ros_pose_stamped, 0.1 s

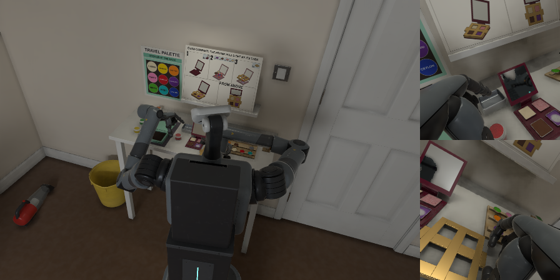R 510 -12 10, 16 9 -98, 92 -38 12, 18, tips 18 23 108, 26 70 109, 6 44 74, -13 40 67. L 610 251 82, 3 -44 -90, -95 26 -16, 70, tips 17 12 122, 29 -105 124, 6 -44 75, -13 -40 67. Base. Camera -677 -51 1021, 79 7 -61, 13 -99 6
right_pose: {position: {x: 0.5097, y: -0.0121, z: 0.0105}, orientation: {x: 0.825, y: 0.558, z: 0.093, w: 0.008}}
right_gripper: {position: 0.0177}
right_thumb: {thumb_x: 0.0176, thumb_y: 0.0227, thumb_z: 0.1078}
right_index: {index_x: 0.0261, index_y: 0.0701, index_z: 0.1093}
right_middle: {middle_x: 0.0056, middle_y: 0.0437, middle_z: 0.0745}
right_ring: {ring_x: -0.0131, ring_y: 0.0403, ring_z: 0.0666}
left_pose: {position: {x: 0.6100, y: 0.2510, z: 0.0823}, orientation: {x: 0.576, y: -0.786, z: 0.191, w: 0.120}}
left_gripper: {position: 0.0701}
left_thumb: {thumb_x: 0.0171, thumb_y: 0.0125, thumb_z: 0.1216}
left_index: {index_x: 0.0289, index_y: -0.1048, index_z: 0.1239}
left_middle: {middle_x: 0.0056, middle_y: -0.0435, middle_z: 0.0751}
left_ring: {ring_x: -0.0131, ring_y: -0.0402, ring_z: 0.0671}
base: {forward: 0.0000, left: 0.0000, turn_left: 0.000}

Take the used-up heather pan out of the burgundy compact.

right_pose: {position: {x: 0.5155, y: -0.0274, z: 0.0268}, orientation: {x: 0.822, y: 0.562, z: 0.092, w: -0.004}}
right_gripper: {position: 0.0180}
right_thumb: {thumb_x: 0.0177, thumb_y: 0.0226, thumb_z: 0.1078}
right_index: {index_x: 0.0258, index_y: 0.0705, index_z: 0.1091}
right_middle: {middle_x: 0.0056, middle_y: 0.0439, middle_z: 0.0742}
right_ring: {ring_x: -0.0131, ring_y: 0.0403, ring_z: 0.0667}
left_pose: {position: {x: 0.6037, y: 0.2336, z: 0.0778}, orientation: {x: 0.598, y: -0.773, z: 0.175, w: 0.123}}
left_gripper: {position: 0.0508}
left_thumb: {thumb_x: 0.0170, thumb_y: -0.0042, thumb_z: 0.1213}
left_index: {index_x: 0.0279, index_y: -0.0945, index_z: 0.1250}
left_middle: {middle_x: 0.0056, middle_y: -0.0435, middle_z: 0.0750}
left_ring: {ring_x: -0.0126, ring_y: -0.0398, ring_z: 0.0672}
